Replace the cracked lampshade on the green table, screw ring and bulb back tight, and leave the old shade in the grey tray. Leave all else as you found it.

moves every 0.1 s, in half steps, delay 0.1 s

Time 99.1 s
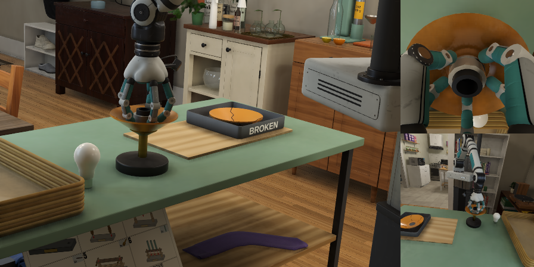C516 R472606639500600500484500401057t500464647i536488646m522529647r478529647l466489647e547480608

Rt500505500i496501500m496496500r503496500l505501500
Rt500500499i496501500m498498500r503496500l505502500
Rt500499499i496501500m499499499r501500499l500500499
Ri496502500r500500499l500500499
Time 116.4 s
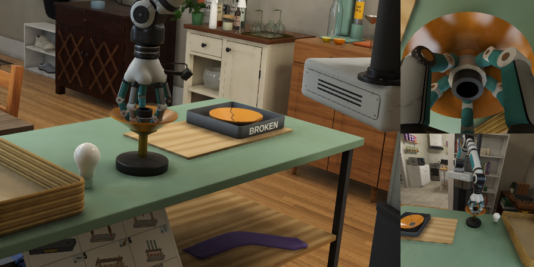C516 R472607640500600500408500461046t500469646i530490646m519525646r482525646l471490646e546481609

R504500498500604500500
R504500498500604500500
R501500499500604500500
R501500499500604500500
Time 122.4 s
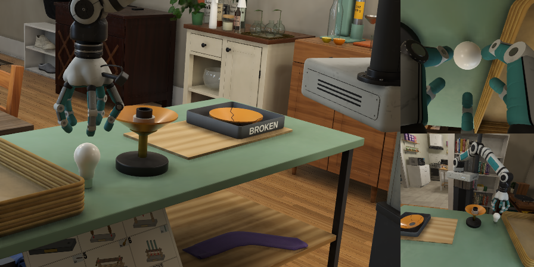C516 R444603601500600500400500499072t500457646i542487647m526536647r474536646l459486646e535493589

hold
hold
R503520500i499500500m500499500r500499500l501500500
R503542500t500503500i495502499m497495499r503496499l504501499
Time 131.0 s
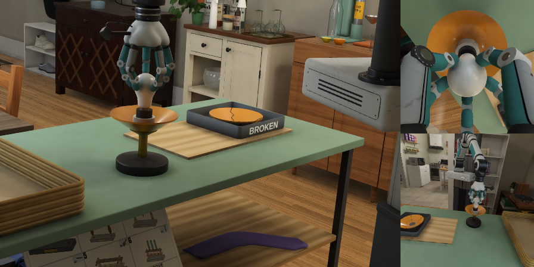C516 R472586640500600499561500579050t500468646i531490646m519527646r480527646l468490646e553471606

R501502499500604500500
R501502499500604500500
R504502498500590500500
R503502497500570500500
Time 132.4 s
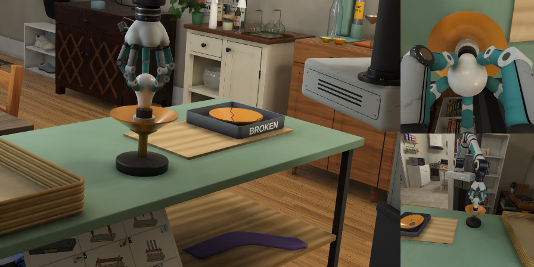C516 R472586640500600500597500478054t500466646i532490647m520529647r479529646l467490646e553470606

R503498500500468500500t500498500i502499500m501501500r499502500l498499500
R504498498500436500500t500494500i506497500m503504500r497505500l494498500
R504498498500416500500t500494500i507497500m504505500r496506500l494498501
R503498500499404501500i505498500m503503500r498503500l496499500
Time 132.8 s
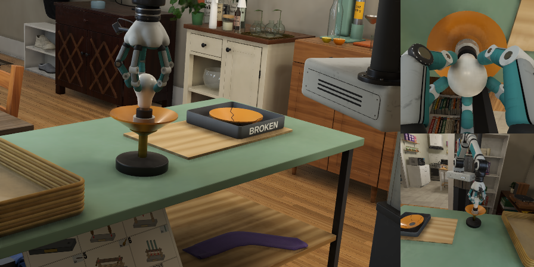C516 R472586640500600500600500503058t500463646i535489646m521530646r478531646l465489646e553470606

R501496499499398501500i502499500l498499500
R503498500500398500500
R504498498500398500500
R503498497500398500500
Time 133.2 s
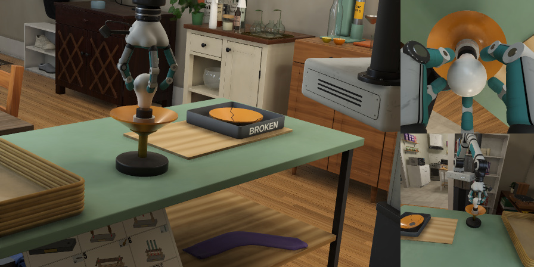C516 R472586640500600500571500571067t500459646i539487646m524533646r475534646l461487646e553470606

R503496497501398501500
R503498500500398500500
R503498500500400500500
R503498500500400500500
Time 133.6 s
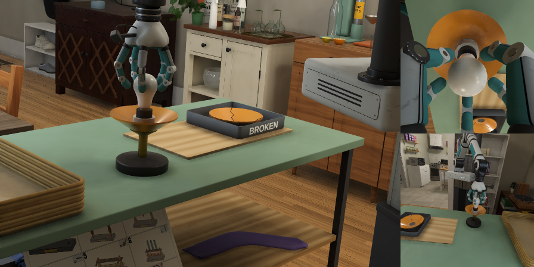C516 R472586640500600500500500600067t500459646i539487646m524533646r475534646l460487646e553470606

R503496497500398500500
R503498497500398500500
R504498498500398500500
R503498500500398500500
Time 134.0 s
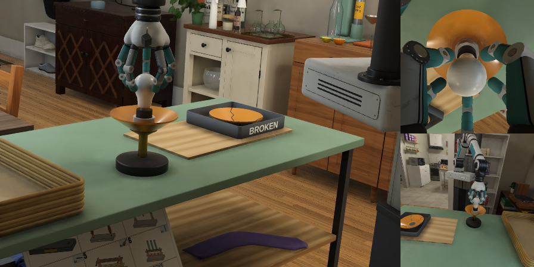C516 R472586639500600500430500571067t500459646i539487646m524533646r475534646l460487646e553470606

R503496500500398500500
R503498500500398500500
R504498498500400500500
R503498497500400500500
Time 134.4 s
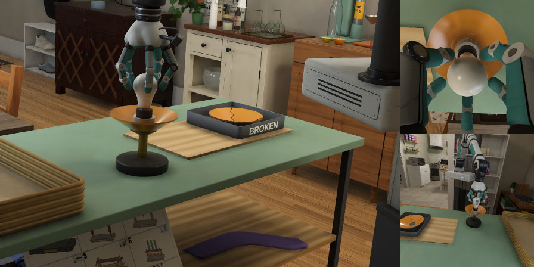C516 R472586640500600500400500500067t500459646i539487646m524533646r475534646l460487646e553470606

R503498497500398500500
R501498499500398500500
R503498500500398500500
R504496498499398501500
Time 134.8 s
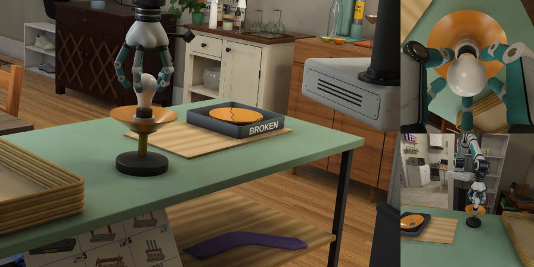C516 R472586639500600500429500430067t500459646i539487646m524533646r475534646l460487646e553470606

R504496498499398501500
R503498500501398501500
R503498500501400501500
R503498497500410500500
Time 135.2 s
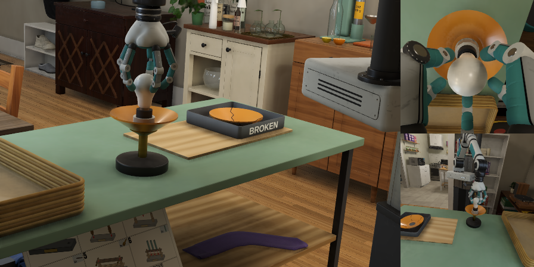C516 R472586640500600500499500400067t500459646i539487646m524533646r475534646l460487646e553470606

R503498497500422500500
R503498500501452501500
R503496500501482501500
hold
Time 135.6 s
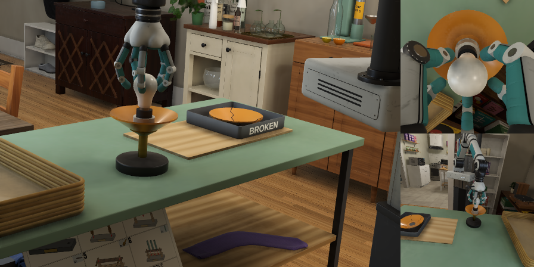C516 R472586639500600500552500415067t500459646i539487646m524533646r475534646l460487646e553470606

hold
hold
Rt500503500i496501500m498497500r502497500l503501500
Rt500504500m497497500r502496500
Ri496501500m497497500r502496500l504501500
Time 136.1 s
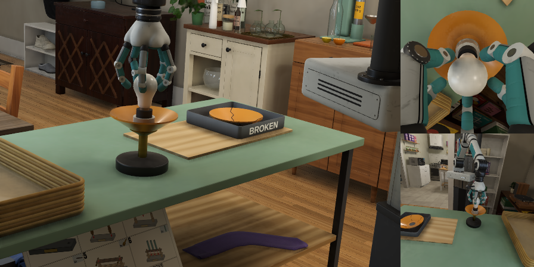C516 R472586640500600500554500416064t500461646i538487646m523532646r476533646l462487646e554470605

Rt500504500i496502500m497497500r503497500l503501500
Rt500504500i496502500m498496500r503497500l503501500
Ri496502500m498496500r503497500l503501500
Ri499500500m501500500r502496500l503501500
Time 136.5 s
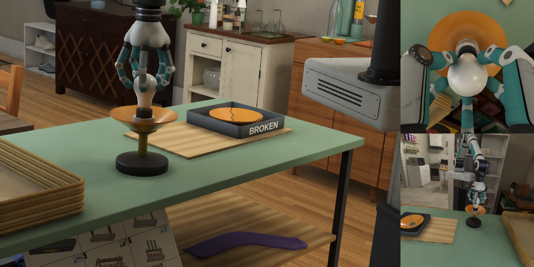C516 R472586640500600500554500416054t500465646i534489646m521529647r479529646l465488646e554470605

Rt500499500i501500500r499500500l503501500
Rl503501501
Rl504501500
Rt500504499i494502498m496495498r504494498l504502498
Rt500509497i486504495m492489495r509488495l511504495
Rt500513495i481506492m488484492r512484492l517506492
R504498498500502500500m489485493
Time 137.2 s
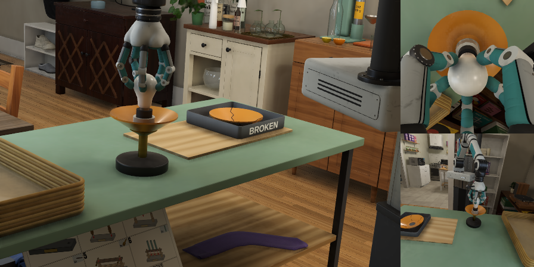C516 R472586639500600500554500416051t500467646i532489646m520527646r480527646l469490646e554470605

R504500498500526500500i483506493
R503502500500558500500m490487494r511486493
R503502500500582500500
R504502498500596500500l516505493
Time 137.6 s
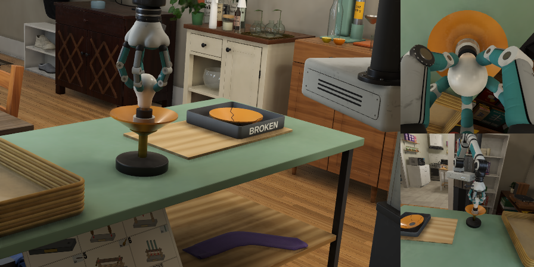C516 R472586640500600500527500404050t500467645i532489646m520527646r480526646l469490646e553470605

R504502498500602500500
R504502498500604500500
R504502498500604500500
R503502497499602501500
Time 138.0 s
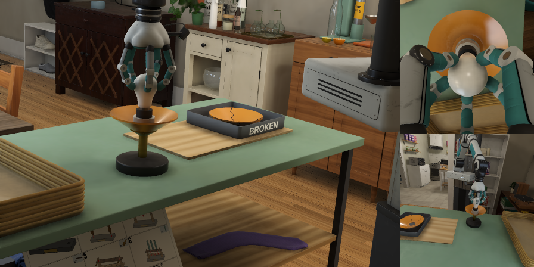C516 R472586640500600500452500412050t500467645i532489646m520527646r480526646l469490646e553470606

R503502497499602501500
R503502497500602500500
R503502497500602500500
R503502497500604500500
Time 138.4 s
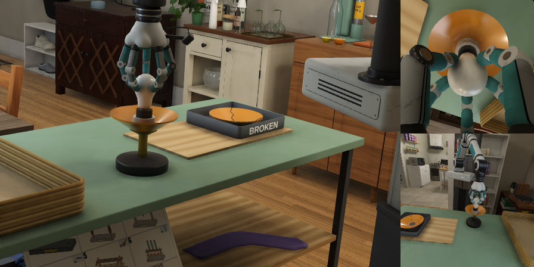C516 R472586640500600500404500472050t500467646i532489646m520527646r480526646l469490646e553470606

R503502497499604501500
R503502497499602501500
R503502497500602500500
R501502499500602500500
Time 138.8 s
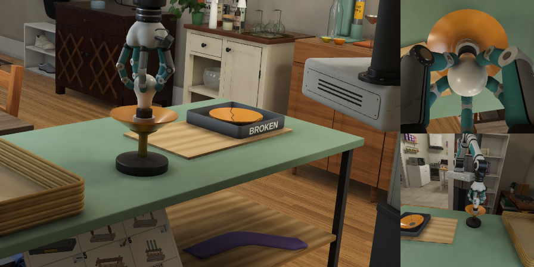C516 R472586640500600500412500548050t500467645i532490646m520527646r480526646l469490646e553470606

R501502499500602500500
R501502499500604500500
R501502499499604501500
R501502499499602501500
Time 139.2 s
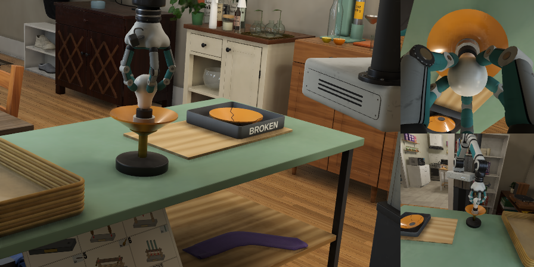C516 R472586640500600500472500596050t500467646i532490646m520527646r480526646l469490646e553471606

R501502499500602500500
R501502499500604500500
R501502499500604500500
R501502499500602500500
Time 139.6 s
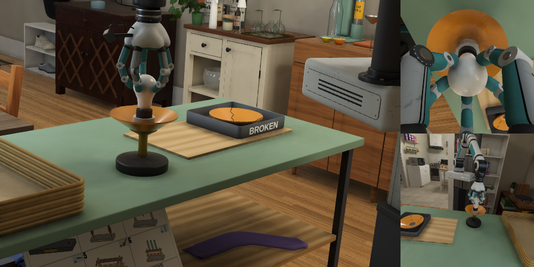C516 R472586639500600499548500588050t500467645i532490646m520527646r480526646l469490646e553471606

R501502499500602500500
R501502499500602500500
R501502499500602500500
R501502499500596500500
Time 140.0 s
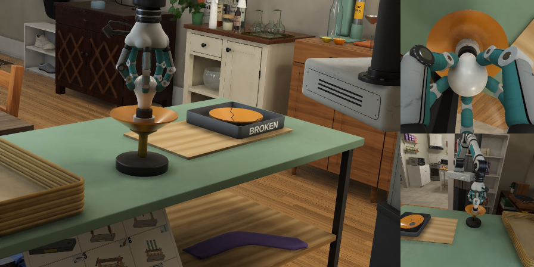C516 R472586639500600499596500529050t500467645i532490646m520527646r480526646l469490646e553471606

R503502500500582500500
R503502500500556500500m490486494r510485493
R503502500500524500500
hold
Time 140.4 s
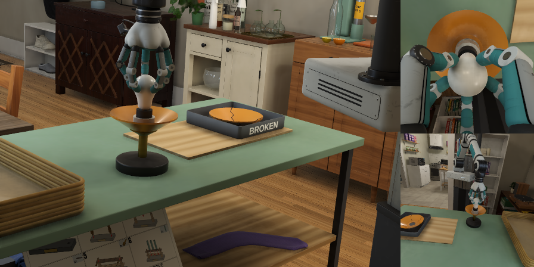C516 R472587639500600500598500478050t500467645i532490646m520527646r480526646l469490646e553471606

hold
R503500500t500508497i488504496m493490496r508489495l511504496
R503498500t500502499i496501499m498497499r502497499l503501499
Rt500499500i501500500m500501500r500501500l499500500
hold
Rt500499500i501500500m501500500r500500499
R503498497501496501500t500499500m501500500r500500499l500499500
R503498497501468501500t500497500i503499500m502502500r498502500l497499500
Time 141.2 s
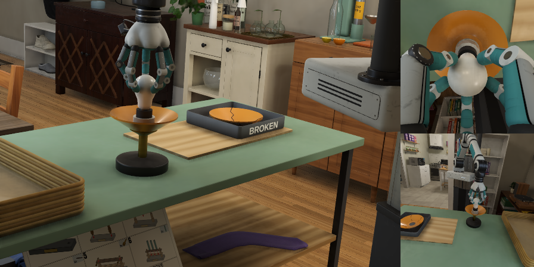C516 R472586640500600499597500478054t500465646i533489646m520529646r479528646l467489646e553471606

R503498500500436500500t500494500i506498500m504505500r497505500l494498500
R503498500500414500500t500495501r497505501
R501498499500404500500
R503498497500400500500
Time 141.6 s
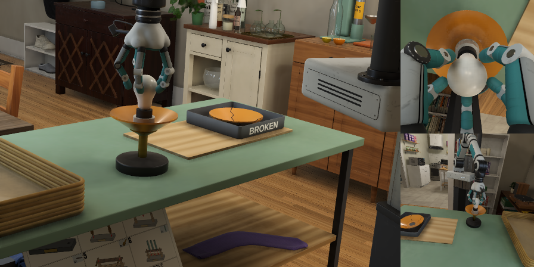C516 R472587640500600500598500520064t500460646i538488646m524533646r476532646l463487646e553471606

R504498498500398500500t500499500
R503496500500398500500
R503496500500398500500
R504498498500398500500
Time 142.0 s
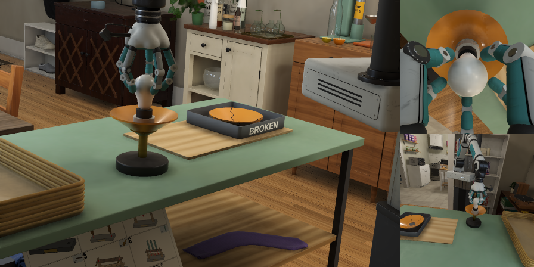C516 R472586639500600500556500583067t500459646i540488646m525534646r475533647l461487646e553471606

R503498497499398501500
R501498499499398501500
R503498500501400501500
R503498500501400501500
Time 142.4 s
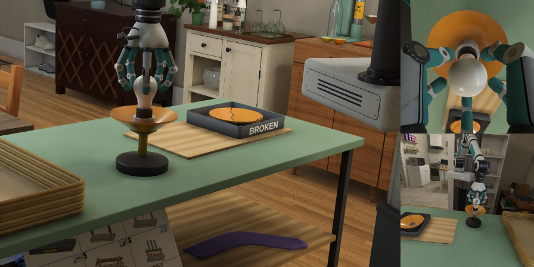C516 R472587639500600500480500598067t500458646i540487646m525534646r475533647l461487646e553471606

R501496499500398500500
R503498500500398500500
R504498498500398500500
R504498498500398500500
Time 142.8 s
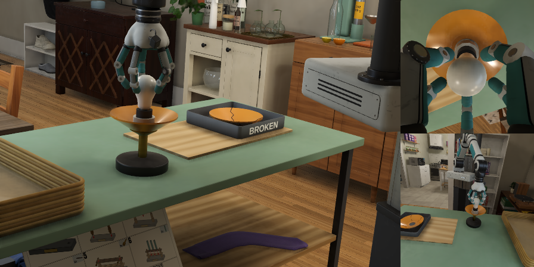C516 R472587640500600500417500556067t500458646i540487646m525534646r475533647l461487646e553471606

R501496499500398500500
R501498499500398500500
R504498498501398501500
R504498498501400501500
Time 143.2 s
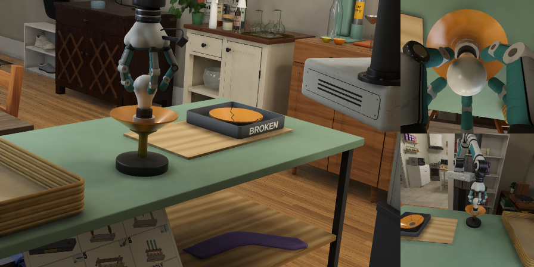C516 R472587639500600500402500481067t500458646i540487646m525534646r475533647l461487646e553471606

R503496500500400500500
R501498499500398500500
R501498499500398500500
R504498498500398500500
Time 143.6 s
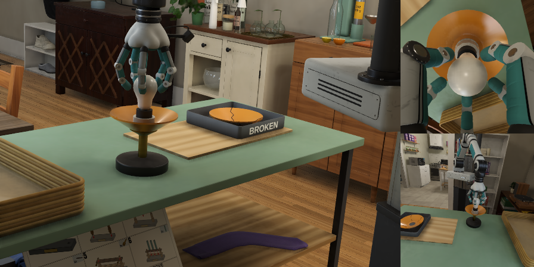C516 R472587640500600500444500417067t500458646i540487646m525534646r475533647l461487646e553471606

R504498498501398501500
R504498498501400501500
R501496499500408500500
R501496499500422500500
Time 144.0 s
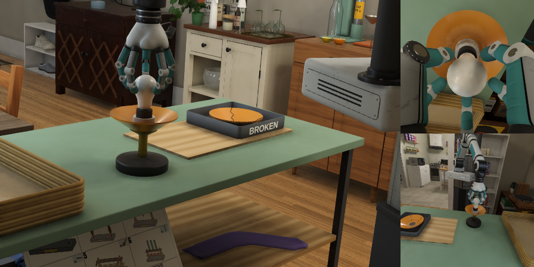C516 R472587639500600500518500402067t500458646i540487646m525534646r475533647l461487646e553470606

R503498500500452500500
hold
hold
Rt500501500r501500500
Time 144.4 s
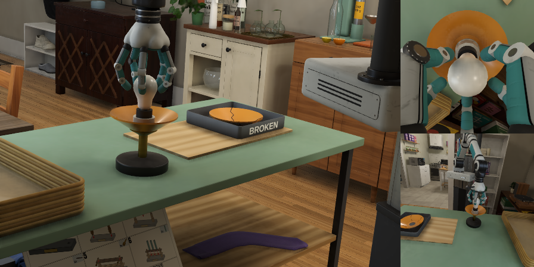C516 R472587640500600500554500416067t500458646i540487646m525534646r475533647l461487646e553471606

Rt500504500i496501500m498497500r503497500l503501500
Rt500505500r503496500
Rt500505500m498497500r503496500l503502500
Rt500505500i496501500m498497500r503496500l503502500
Rt500505500m498497500r503496500l503501500
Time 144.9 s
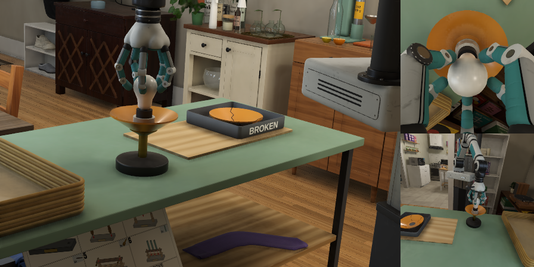C516 R472587640500600500553500415059t500463646i536488646m523531646r478530647l464488646e553471606

Rt500502500i496501500m498497500r503496500l504501500
Rt500499500i496501501m498497501r500500499
Ri501500500m499499500r500500499l504501500
Rt500503499i498501499m499498499r503496499l501500500
Rt500509497i491503496m494492496r507490496l508503497
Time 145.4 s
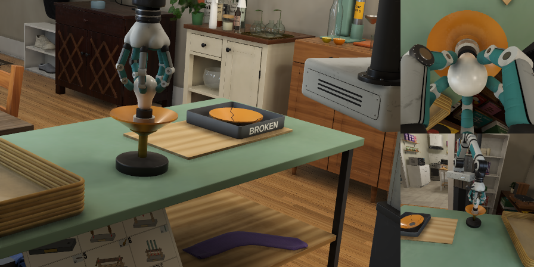C516 R472586640500600500553500415053t500465647i534489646m521528646r480528647l467489646e553471606

Rt500513495i484505493m490487493r511485493l515505493
Rt500514495i482506493m489485493r512483492l517506493
R504500498500526500500
R504500498500560500500
R504502498500584500500
R504502498500596500500
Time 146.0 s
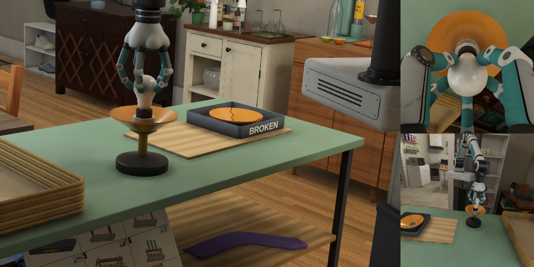C516 R472587640500600500533500406050t500467646i532489646m520527646r481527646l469490646e553471606

R504502498500600500500
R503502497500602500500
R503502497500602500500
R503502497500602500500
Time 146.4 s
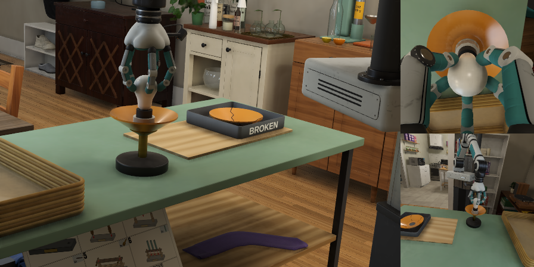C516 R472587640500600500460500408050t500467646i532489646m520527646r481527646l469490646e553471606

R503502497500602500500
R503502497500602500500
R503502497500602500500
R503502497500602500500
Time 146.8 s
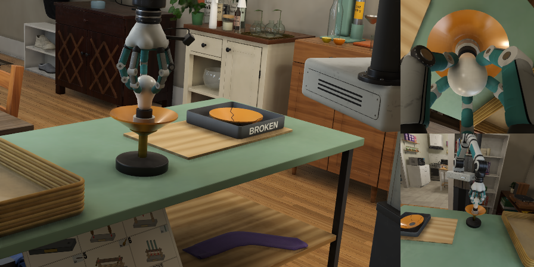C516 R472587640500600500407500462050t500467646i532489646m520527646r481527646l469490646e553471606

R503502497499602501500
R503502497499602501500
R501502499500602500500
R501502499500602500500
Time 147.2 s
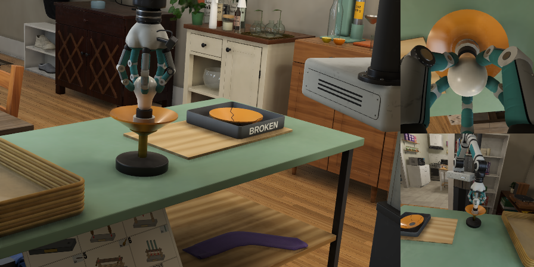C516 R472587640500600500408500538050t500467646i532489646m520527646r481527646l469490646e553471606

R501502499500602500500m489488494l516504494
R501502499500602500500
R501502499499600501500
R503502497499598501500
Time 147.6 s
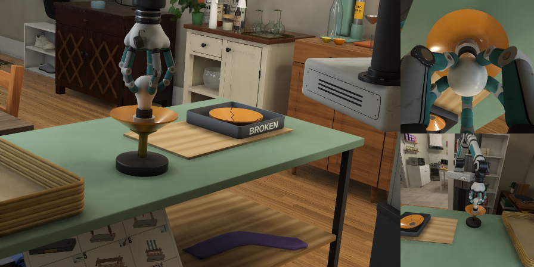C516 R472587640500600500461500592050t500467646i532489646m519527646r480526646l469489646e553471606

R501502499500590500500
R501502499500578500500
R501502499501562501500
R501502499501552501500
